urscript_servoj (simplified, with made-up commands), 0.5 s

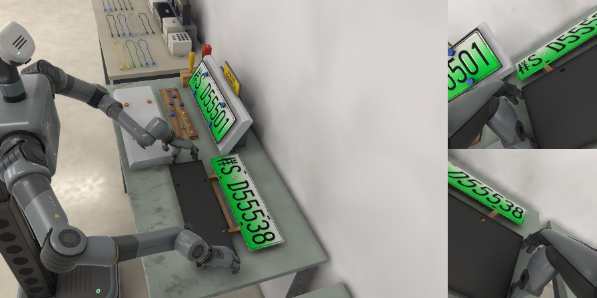R joints 37 77 -61 90 62 -30 39, 626 -429 37, 1 8 -100, 100 -4 0, 80, tips 17 -2 124, 28 95 125, 6 95 125, -17 95 121. L joints 33 36 -55 103 13 -75 77, 591 83 36, 2 -8 -100, -98 -19 0, 80, tips 16 2 124, 28 -95 124, 6 -95 125, -17 -95 121. Torso joints 720. Base. Camera 388 -1045 1209, 23 69 -69, 97 -23 9
right: servoj([0.6483, 1.3520, -1.0691, 1.5658, 1.0745, -0.5207, 0.6845])
right: rq_move(42)
right: set_thumb([0.017, -0.002, 0.124])
right: set_index([0.028, 0.095, 0.125])
right: set_middle([0.006, 0.095, 0.125])
right: set_ring([-0.017, 0.095, 0.121])
left: servoj([0.5781, 0.6251, -0.9610, 1.7894, 0.2202, -1.3162, 1.3460])
left: rq_move(42)
left: set_thumb([0.016, 0.002, 0.124])
left: set_index([0.028, -0.095, 0.124])
left: set_middle([0.006, -0.095, 0.125])
left: set_ring([-0.017, -0.095, 0.121])
set_torso([0.720])
set_base([0.000, 0.000, 0.0000])

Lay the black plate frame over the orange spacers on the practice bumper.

right: servoj([0.6446, 1.3462, -1.0643, 1.5764, 1.0635, -0.5203, 0.7076])
right: rq_move(43)
right: set_thumb([0.022, -0.002, 0.124])
right: set_index([0.028, 0.094, 0.125])
right: set_ring([-0.016, 0.095, 0.121])
left: servoj([0.5785, 0.6116, -0.9625, 1.7867, 0.2140, -1.3092, 1.3588])
left: rq_move(41)
left: set_thumb([0.024, 0.002, 0.124])
left: set_index([0.028, -0.094, 0.125])
set_base([0.000, 0.000, 0.0003])
